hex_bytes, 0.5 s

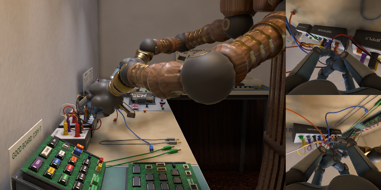R -93 223 1286, -43 59 -69, 4 -75 -67, 0, tips 0 21 146, 10 0 174, 0 -24 105, -10 0 174. L -204 283 1196, -61 57 55, 24 80 -55, 0, tips 0 -20 151, 5 0 170, 0 24 108, -19 0 179. Base. Camera 383, 0 18 98, 100 0 0

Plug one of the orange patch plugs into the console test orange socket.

800800800800800800FFF8007F481480080080080080080080080080081A79E877800800800FFF800800800800800800800800800800800800800800800
